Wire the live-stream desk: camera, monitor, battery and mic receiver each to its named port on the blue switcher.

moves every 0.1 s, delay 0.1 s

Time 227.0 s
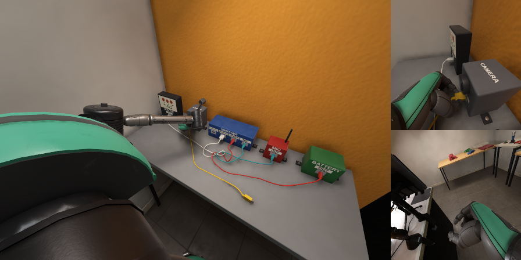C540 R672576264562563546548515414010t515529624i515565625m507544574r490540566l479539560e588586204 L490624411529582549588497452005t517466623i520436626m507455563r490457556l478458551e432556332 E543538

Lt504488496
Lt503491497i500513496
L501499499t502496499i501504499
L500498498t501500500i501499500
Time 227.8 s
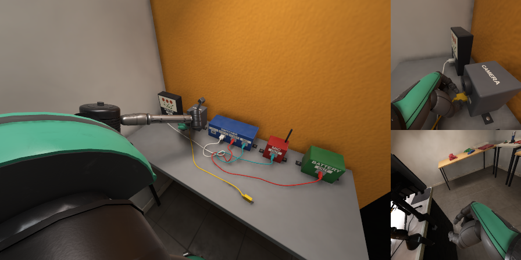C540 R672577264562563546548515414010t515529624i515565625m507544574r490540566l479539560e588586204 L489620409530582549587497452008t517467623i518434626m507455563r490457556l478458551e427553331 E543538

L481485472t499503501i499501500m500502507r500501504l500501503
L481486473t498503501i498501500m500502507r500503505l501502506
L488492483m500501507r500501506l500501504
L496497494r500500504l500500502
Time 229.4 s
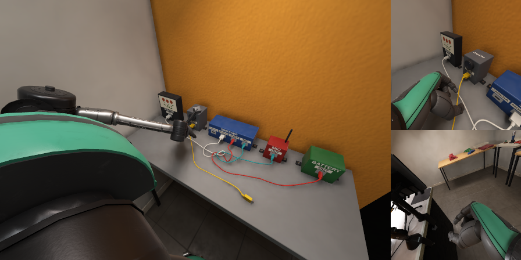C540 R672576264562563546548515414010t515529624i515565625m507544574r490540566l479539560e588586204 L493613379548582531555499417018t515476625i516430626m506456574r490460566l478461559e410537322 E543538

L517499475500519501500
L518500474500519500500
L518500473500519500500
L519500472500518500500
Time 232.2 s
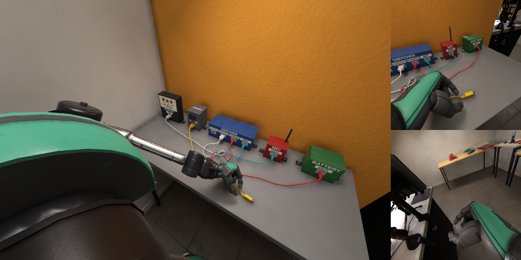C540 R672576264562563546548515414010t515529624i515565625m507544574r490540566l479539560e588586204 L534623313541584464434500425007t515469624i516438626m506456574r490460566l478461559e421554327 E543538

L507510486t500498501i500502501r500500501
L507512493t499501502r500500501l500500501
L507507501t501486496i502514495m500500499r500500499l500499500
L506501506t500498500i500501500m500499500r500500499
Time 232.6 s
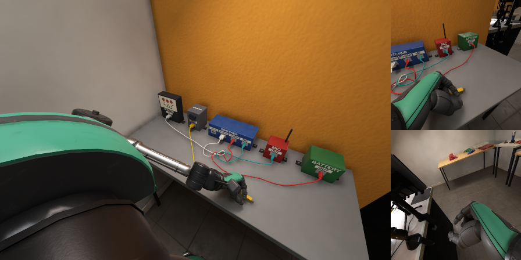C540 R672576264562563546548515414010t515529624i515565625m507544574r490540566l479539560e588586204 L538628308541584464434500425000t515465625i516443626m506457574r490460566l479461559e424559327 E543538

L507497508i499497501
L507498508m500500501l500500501
L507499508r500500501
L506501508i500499500
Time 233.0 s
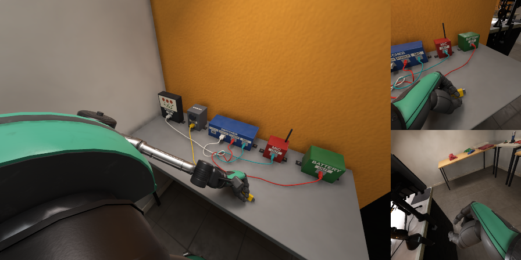C540 R672576264562563546548515414010t515529624i515565625m507544574r490540566l479539560e588586204 L540627311541584464434500425000t515463625i516443626m506456574r490460566l479461560e426559328 E543538

L506502508
L506503507
L505503507
L505502505
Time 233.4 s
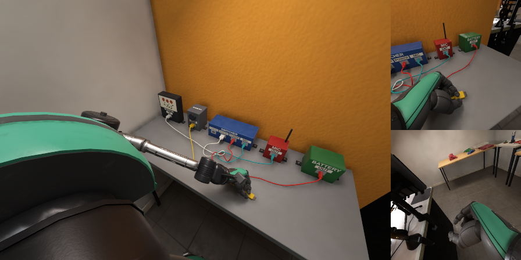C540 R672576264562563546548515414010t515529624i515565625m507544574r490540566l479539560e588586204 L543628314541584464434500425000t515463625i516444625m506456575r490460566l479461560e428560328 E543538

L503502503
Li499496501
hold
Li499495502
L500501500500500501500t500503500i499492502
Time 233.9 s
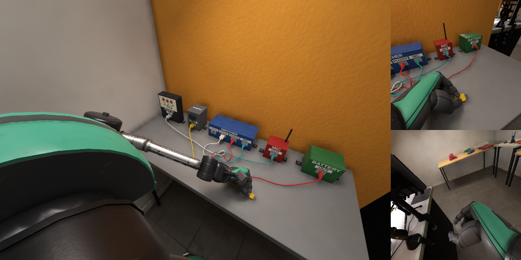C540 R672576264562563546548515414010t515529624i515565625m507544574r490540566l479539560e588586204 L544628315541584465434500425000t515463625i516446625m506457575r490460566l479461560e429561328 E543538

L500502501t500506500i498487501
L501504501i498486501
L501506501i498488500
L501506500
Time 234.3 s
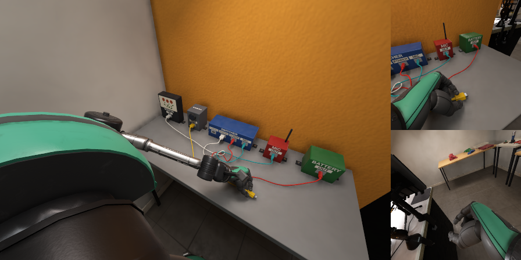C540 R672576264562563546548515414010t515529624i515565625m507544574r490540566l479539560e588586204 L545629316540584465434500425008t515469625i515433626m506456575r490460566l479461560e429561328 E543538

L500505500i500502500
L499505499i501505500
Li501506500
Lt500494498i501507498m500500499r500500499l500500499
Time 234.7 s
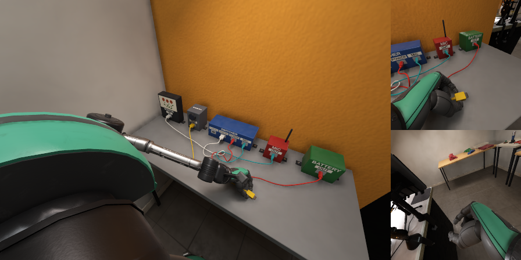C540 R672576264562563546548515414010t515529624i515565625m507544574r490540566l479539560e588586204 L545631316541584465434500425008t516469625i515434626m506457574r490460566l479461560e429562328 E543538

Lt500487497i501510497m500500497r500500497l500500497
Lt500488497l501500497
L500502500t500485495i501512496m500500497r500500497
Lm500500497r500500497l501499498
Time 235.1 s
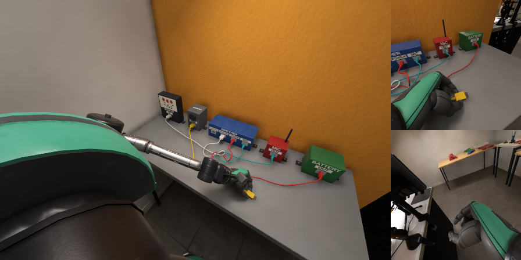C540 R672576264562563546548515414010t515529624i515565625m507544574r490540566l479539560e588586204 L545631316540584464434500425006t516467624i515436625m506456572r490460564l479461557e429562328 E543538

Lm500500497r500500497l500500498
Lm500500497r500500497l500500498
L500500500m500500497r500500497l500500498
L500493500
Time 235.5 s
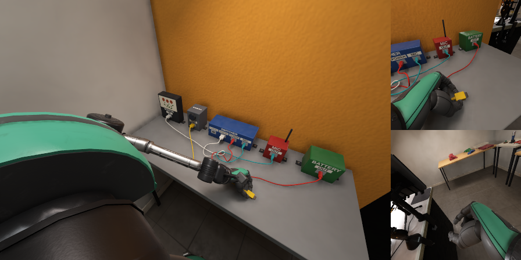C540 R672576264562563546548515414010t515529624i515565625m507544574r490540566l479539560e588586204 L545631316541584464434500425005t516467624i515436625m506456568r490460560l479460554e429562328 E543538

L500484500t500486496m500500497r500499497l500499498e498490504
L500478500t500490498i501509498m500500497l500499498e498487504
L500479500t500494499i501505499
L500486500m500499499r499498500
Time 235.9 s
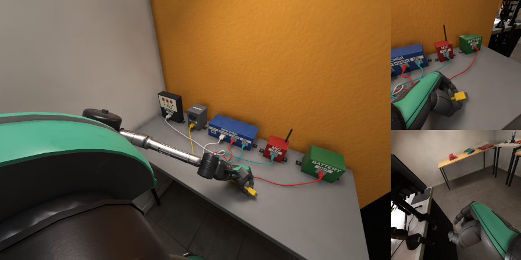C540 R672576264562563546548515414010t515529624i515565625m507544574r490540566l479539560e588586204 L545623316540584465434500425006t515467624i515435625m506456564r490459557l478459552e428558329 E543538

Lm500499500
hold
hold
L496497507500493499500t501490497i501510497m500500501
L491493514500485499500t502488496i502512496m500499500r500500499
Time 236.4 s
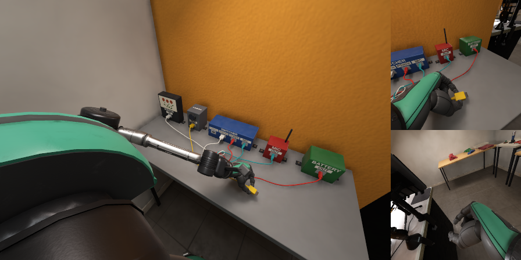C540 R672576264562563546548515414010t515529624i515565625m507544574r490540566l479539560e588586204 L545622316540584465434500425007t515467624i515435625m506455564r490458558l478459552e428557329 E543538

L488491516500481499500t502487496i502513497m500500499l500499499
L489491516500481498500i502512497r500499499
L489492516500482498500t501486496i502514496m500500499r500499499
L489492516500482499500t501488496i502512496
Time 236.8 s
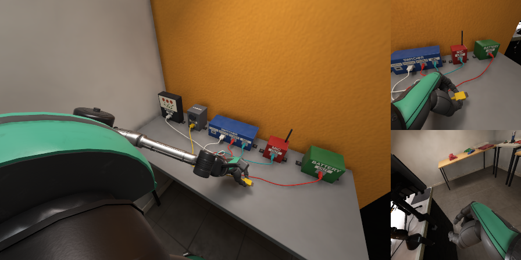C540 R672576264562563546548515414010t515529624i515565625m507544574r490540566l479539560e588586204 L540619323551583477457501410006t516466624i515435625m506455563r490457557l478458551e424557328 E543538

L489493516500481499500
L489493517500481499500
L487494517500482499500t501486495i501514496
L485496518499482499500t501488496i501512497
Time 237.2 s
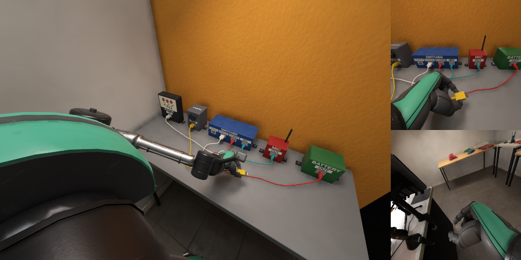C540 R672576264562563546548515414010t515529624i515565625m507544574r490540566l479539560e588586204 L536616331556582491483501401006t516466624i516435625m506455563r490457556l478458551e423557327 E543538

L483498519499482499500
L482498521500482499500
L481499521500481499500e499497501
L480500521500481499500e500497501
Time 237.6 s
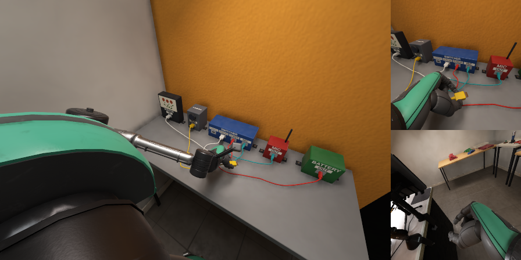C540 R672576264562563546548515414010t515529624i515565625m507544574r490540566l479539560e588586204 L528615340558581505510500400006t516466624i515435625m506455563r490457556l478458551e422556327 E543538

L481500521500482499500
L481500522500482499500
L480500522500481499500
L480501521500481500500
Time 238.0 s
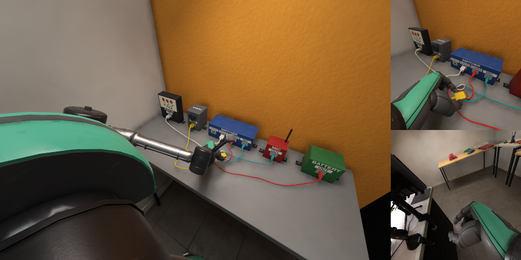C540 R672576264562563546548515414010t515529624i515565625m507544574r490540566l479539560e588586204 L520615350556580521536499407006t516466624i515435625m506455563r490457556l478458551e421555327 E543538

L481500521500482500500
L481500521500482499500
L481501521500481499500
L482502521500481499500
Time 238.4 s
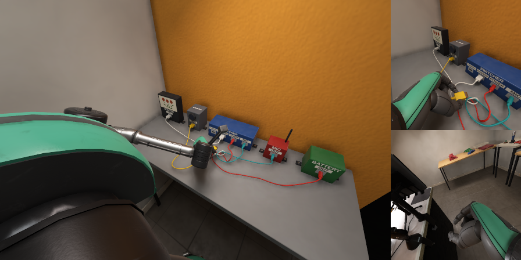C540 R672576264562563546548515414010t515529624i515565625m507544574r490540566l479539560e588586204 L512615360550580535560498420006t516466624i515435625m506455563r490457556l478458551e422556327 E543538

L484504521500482499500
L486506520500482499500
L490506520500483499500e512507504
L496506521499485499500
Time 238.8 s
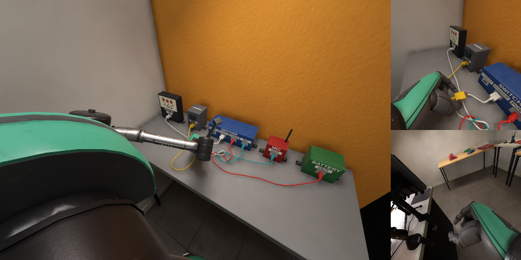C540 R672576264562563546548515414010t515529624i515565625m507544574r490540566l479539560e588586204 L505617369540579546579496439006t516466624i515435625m506455563r490457556l478458551e425559328 E543538

L506505523500491500500
L513504522
L511502515500500500500t500487496i502514496
Lt501484495i503517495
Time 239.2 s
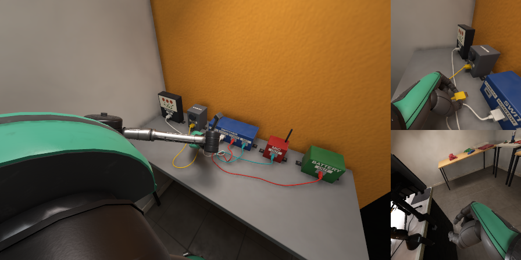C540 R672576264562563546548515414010t515529624i515565625m507544574r490540566l479539560e588586204 L507619378535579550585495448006t516466624i515435625m506455563r490457556l478458551e431562329 E543538

L500499500t501486495i503515495
Lt501488496i502513496
hold
hold
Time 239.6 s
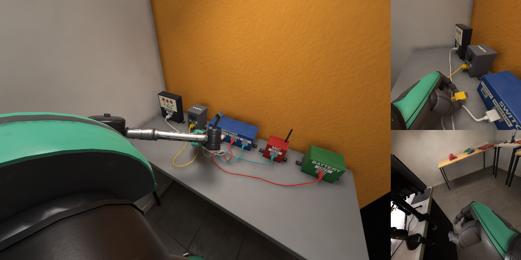C540 R672576264562563546548515414010t515529624i515565625m507544574r490540566l479539560e588586204 L508619379535579550585495448006t515466624i516435625m506455563r490457556l478458551e432563329 E543538

L508502510
L515504520500499500500
L517504522
L514503518t502485495i502515496
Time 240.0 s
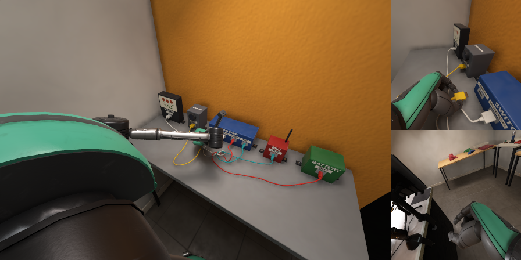C540 R672576264562563546548515414010t515529624i515565625m507544574r490540566l479539560e588586204 L512620384535579550585495448006t515466624i515435625m506455563r490457556l478458551e438566330 E543538

L510502514t502482494i502517495
L507501511t502484495i502516495
L504501506t501488496i502512496
hold
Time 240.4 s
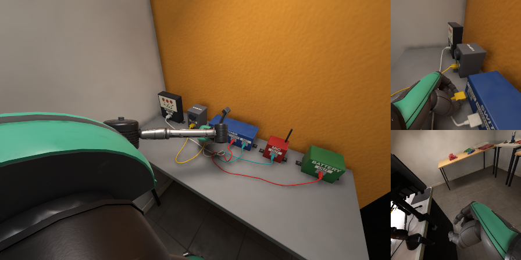C540 R672576264562563546548515414010t515529624i515565625m507544574r490540566l479539560e588586204 L516621390535579550586495448005t515466624i515435625m506455563r490457556l478458551e442567330 E543538

hold
hold
L500500500500501502500
L501501501501502503500
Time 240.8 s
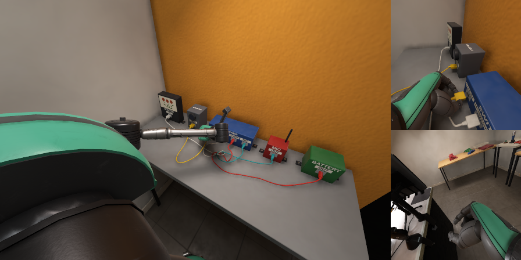C540 R672576264562563546548515414010t515529624i515565625m507544574r490540566l479539560e588586204 L517622390535579550585495448006t515466624i515435625m506455563r490457556l478458551e442567330 E543538

hold
hold
L500500501
L500502502
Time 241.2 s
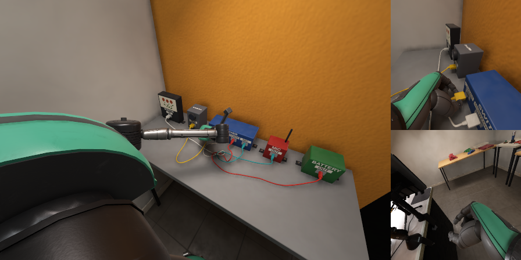C540 R672576264562563546548515414010t515529624i515565625m507544574r490540566l479539560e588586204 L517622390534580550585498447006t515466624i515435625m506455563r490457556l478458551e443568330 E543538

L500503503
L500503503
hold
L501500501
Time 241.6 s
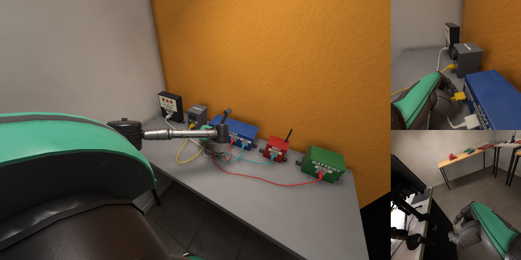C540 R672576264562563546548515414010t515529624i515565625m507544574r490540566l479539560e588586204 L517623392534580550585498447006t515466624i515435625m506455563r490457556l478458551e443568330 E543538

L501499501
L501498501
Lt503485495i503515496
Lt503482494i503518495
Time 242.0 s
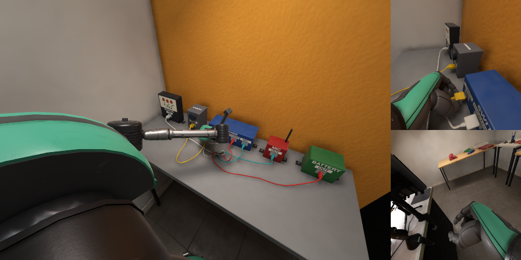C540 R672576264562563546548515414010t515529624i515565625m507544574r490540566l479539560e588586204 L517623392534580550585498447006t515466624i515435625m506455563r490457556l478458551e443568330 E543538

Lt503479493i503520493
Lt504477491i504523491
Lt504474489i505527489
hold
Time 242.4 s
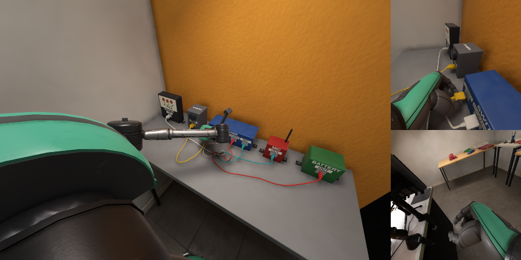C540 R672576264562563546548515414010t515529624i515565625m507544574r490540566l479539560e588586204 L517623392534580550585498447005t515465624i516435625m506455563r490457556l478458551e443568330 E543538

L500500500500499500500
Lt504476490i504524491
L500500500501499500500t504478491i504522492r500500499
Lt503486496i502514496m500500499
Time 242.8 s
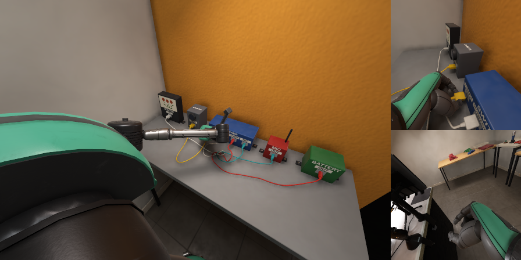C540 R672576264562563546548515414010t515529624i515565625m507544574r490540566l479539560e588586204 L517623392533580551585498448005t515465624i515435625m506455563r490457556l478458551e444568330 E543538

Lt503487496i502513496
L501500502
Lt503488496i502512497e502497502
Lt503486495i502513496m500500501
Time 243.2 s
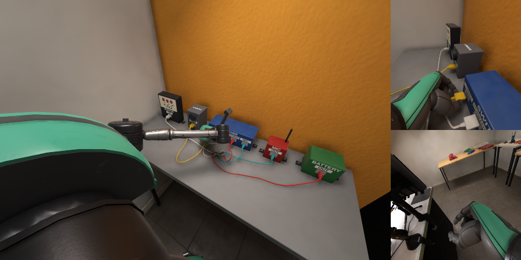C540 R672576264562563546548515414010t515529624i515565625m507544574r490540566l479539560e588586204 L517623392533579551585498448006t515466624i515435625m506455562r490457556l478458551e444568330 E543538

Lt504483494i503516495
Lt504481493i503519493
Lt504478492i504522492
Lt504474489i504525490
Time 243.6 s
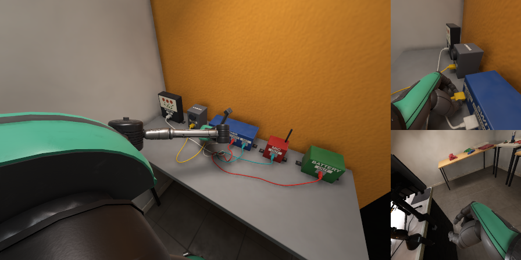C540 R672576264562563546548515414010t515529624i515565625m507544574r490540566l479539560e588586204 L517623392533579551585498448005t515466624i515435625m506455563r490457556l478458551e444568331 E543538

L500499500500499499500t505473489i505526490
L499499499
L499499498501499499500i502527489
Lt509480491
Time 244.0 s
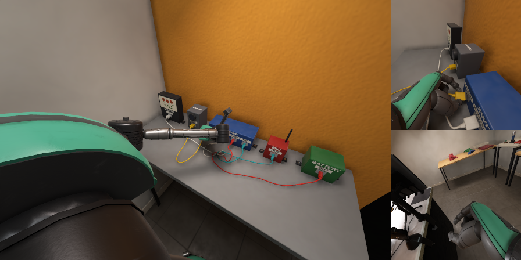C540 R672576264562563546548515414010t515529624i515565625m507544574r490540566l479539560e588586204 L517623392533579552586498449000t510460622i531439625m506455563r490457556l478458551e444568330 E543538

L500500498501499500500t514490497i489516494m500500499
Lt514492498i494512496
hold
Li499511497
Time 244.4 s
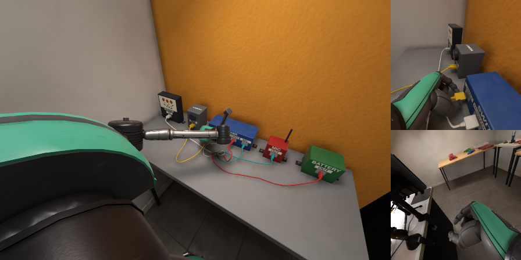C540 R672576264562563546548515414010t515529624i515565625m507544574r490540566l479539560e588586204 L517623391533578553587498450006t520466624i517436625m506455562r490457556l478458551e444568330 E543538

Lt500487496
hold
Lt498488496m500500501
hold
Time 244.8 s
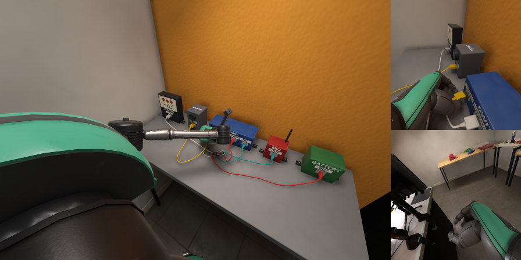C540 R672576264562563546548515414010t515529624i515565625m507544574r490540566l479539560e588586204 L517623391533578553587498450005t521465624i515435626m506455562r490457556l478458551e444568330 E543538

Lt497489496i502512496
hold
hold
hold
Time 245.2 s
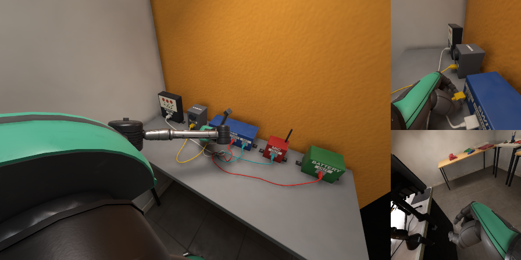C540 R672576264562563546548515414010t515529624i515565625m507544574r490540566l479539560e588586204 L517623391533578553587498450005t519466624i515435625m506455563r490457556l478458551e444568330 E543538

hold
hold
hold
hold
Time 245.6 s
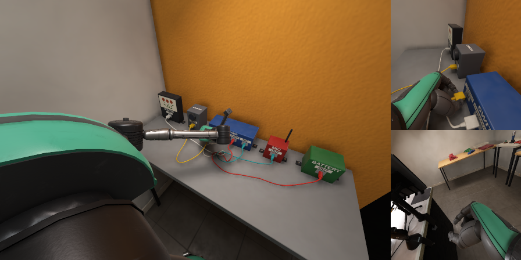C540 R672576264562563546548515414010t515529624i515565625m507544574r490540566l479539560e588586204 L517623391533578553587498450006t518466624i515435625m506455563r490457556l478458551e444568330 E543538

Lt499488497
hold
hold
hold
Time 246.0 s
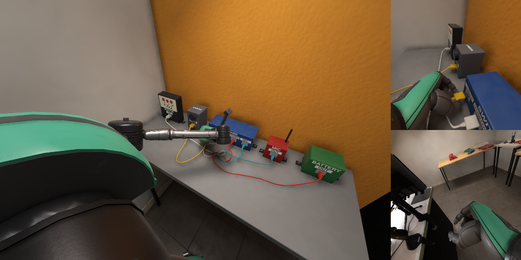C540 R672576264562563546548515414010t515529624i515565625m507544574r490540566l479539560e588586204 L517623391533578553587498450006t517466624i515435625m506455563r490457556l478458551e444568330 E543538

hold
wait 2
Lt499488496
hold
hold
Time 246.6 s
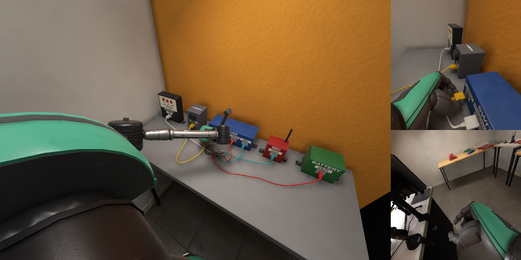C540 R672576264562563546548515414010t515529624i515565625m507544574r490540566l479539560e588586204 L517623391533578553587498450006t516466624i515435625m506455563r490457556l478458551e444568330 E543538

hold
L500499500501501499500
L499499499504503498500
L499499498507505497500
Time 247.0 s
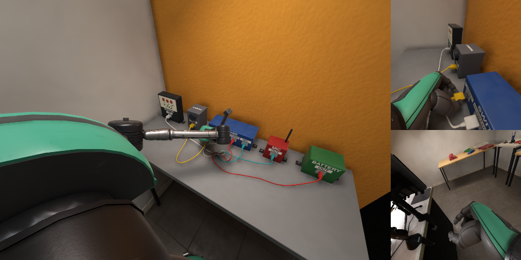C540 R672576264562563546548515414010t515529624i515565625m507544574r490540566l479539560e588586204 L517623391534577554586498449006t516466624i515435625m506455563r490457556l478458551e443568330 E543538

L499498498509506497500
L499498498509505497500
L499499498505503498500
hold
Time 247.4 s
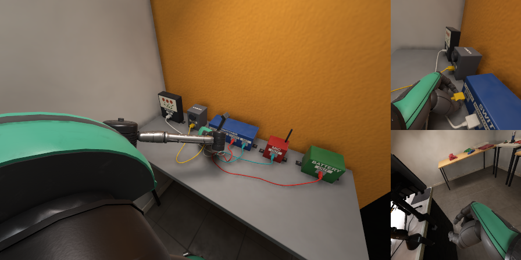C540 R672576264562563546548515414010t515529624i515565625m507544574r490540566l479539560e588586204 L517622391541569560582501443006t516466624i515435625m506455563r490457556l478458551e439567329 E543538

hold
hold
L500501502497498500500
L501501503494497501500
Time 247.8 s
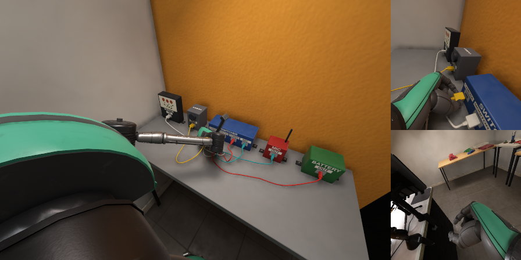C540 R672576264562563546548515414010t515529624i515565625m507544574r490540566l479539560e588586204 L517622391541570559582500443006t516466624i515435625m506455563r490457556l478458551e439567329 E543538

L502500502495497501500
L501500501
L500501501
L499502502
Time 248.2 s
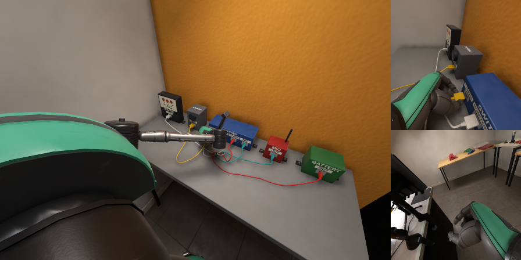C540 R672576264562563546548515414010t515529624i515565625m507544574r490540566l479539560e588586204 L517623391539573557584498446006t516466624i515435625m506455563r490457556l478458551e441568329 E543538

L499503502
L500503502
L501501502
hold
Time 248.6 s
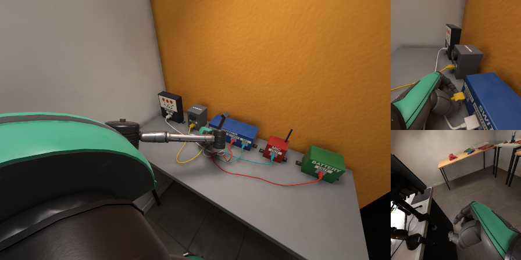C540 R672576264562563546548515414010t515529624i515565625m507544574r490540566l479539560e588586204 L517624392539573557584498446006t515466624i515435625m506455563r490457556l478458551e441568329 E543538

L501499502t502484495i503515496
L501499502t502482493i503518494
Lt503479492i503520493
Lt504477491i504523492
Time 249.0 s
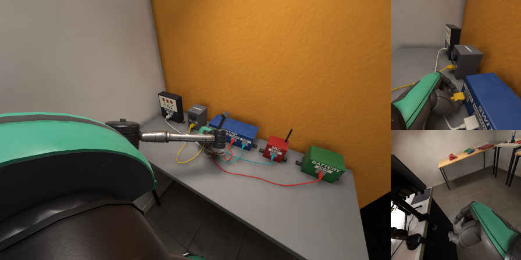C540 R672576264562563546548515414010t515529624i515565625m507544574r490540566l479539560e588586204 L517623393539573557584498446005t514465624i515435625m506455563r490457556l478458551e441568330 E543538

Lt504475489i504526490
Lt505474488i504527489
hold
Lt506469485i506531486
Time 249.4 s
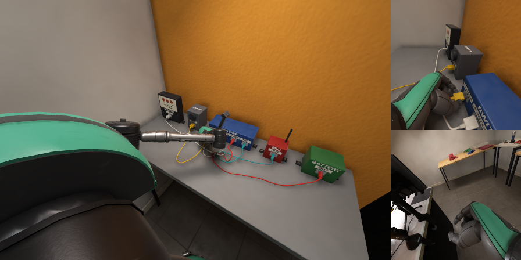C540 R672576264562563546548515414010t515529624i515565625m507544574r490540566l479539560e588586204 L517623393539573557584498446004t514465623i515435625m506455563r490457556l478458551e441568330 E543538

L503500501t507462480i508538480
L504500502500499500500t507461478i508540478
hold
hold
